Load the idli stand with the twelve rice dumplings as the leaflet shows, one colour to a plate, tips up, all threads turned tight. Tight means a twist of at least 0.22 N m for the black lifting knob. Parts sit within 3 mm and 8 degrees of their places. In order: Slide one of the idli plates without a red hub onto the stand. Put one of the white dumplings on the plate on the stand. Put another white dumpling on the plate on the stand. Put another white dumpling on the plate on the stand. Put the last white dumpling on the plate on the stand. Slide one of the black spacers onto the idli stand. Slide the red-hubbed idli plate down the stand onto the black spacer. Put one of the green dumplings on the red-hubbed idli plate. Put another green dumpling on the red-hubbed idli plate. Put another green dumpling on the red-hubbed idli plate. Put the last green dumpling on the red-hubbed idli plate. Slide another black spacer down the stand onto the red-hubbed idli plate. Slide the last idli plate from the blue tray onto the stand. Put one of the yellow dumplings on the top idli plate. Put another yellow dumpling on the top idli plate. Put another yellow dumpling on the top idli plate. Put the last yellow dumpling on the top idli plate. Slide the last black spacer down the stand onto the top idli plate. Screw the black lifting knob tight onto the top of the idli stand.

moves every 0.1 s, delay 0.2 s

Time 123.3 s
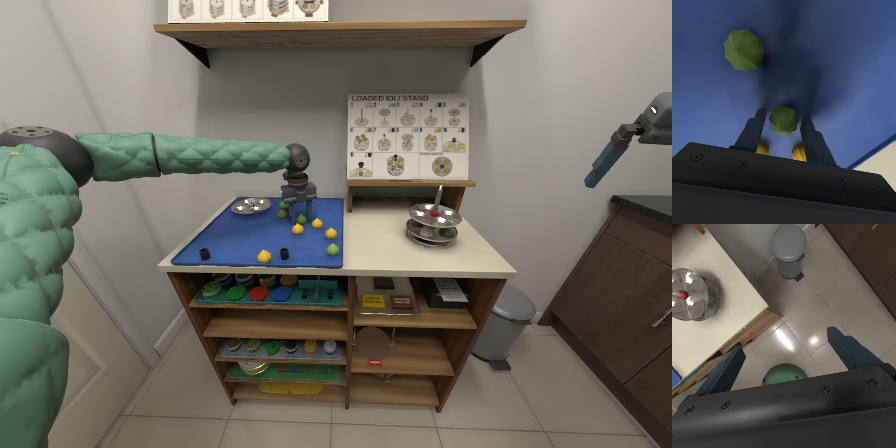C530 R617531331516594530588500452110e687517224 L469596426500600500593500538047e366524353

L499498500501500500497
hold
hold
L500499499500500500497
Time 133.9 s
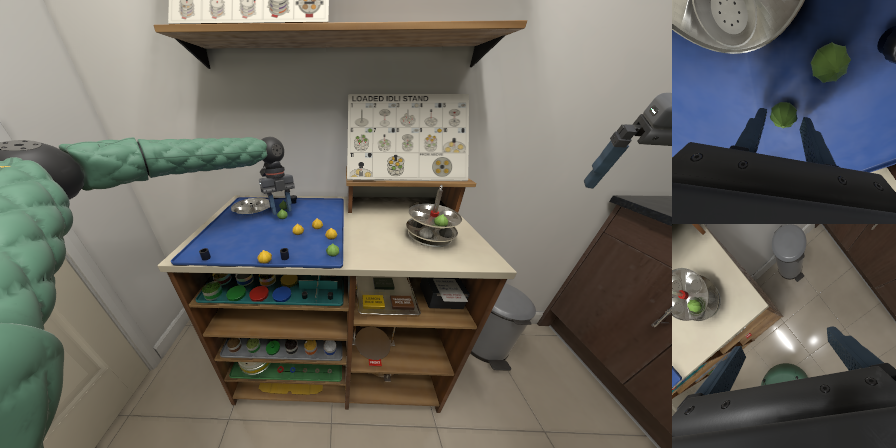C530 R617532331516594530588500452110e687517224 L450595436509599485587500550046e360531350

hold
L499499498500500500497
hold
hold
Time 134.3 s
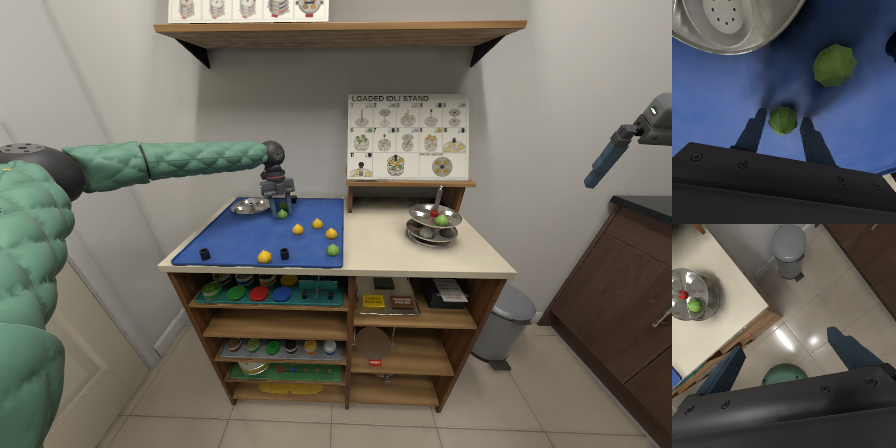C530 R617532331516594530588500452110e687517224 L450596436509599485587500550046e360531350

L500498500500500500497
hold
L500499499500500500497
hold
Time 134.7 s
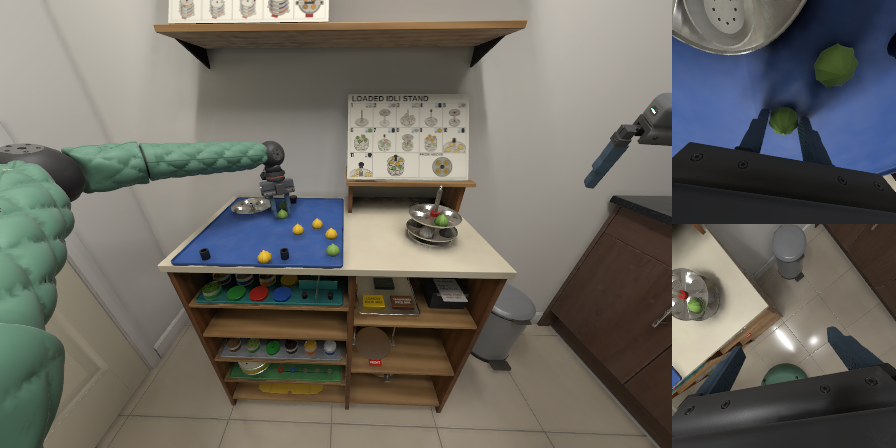C530 R617532331516594530588500452110e687517224 L450596436509598485587500550040e360531350

hold
hold
L499499499500500500497
L499499499500500500496
hold
